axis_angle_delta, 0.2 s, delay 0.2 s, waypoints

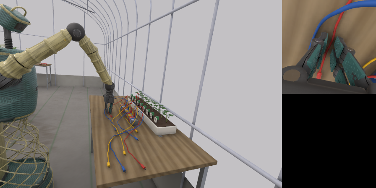R 750 -109 21, 0 1 -100, 100 8 0, 17. Base. Camera 486 -1358 498, 40 89 -23, 92 -39 10

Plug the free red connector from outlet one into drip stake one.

position: 0.8 -5.8 4.5; rotation: -0.71 0.65 0.27 0.3; gripper: 4.6
base: 0.0 0.0 0.0
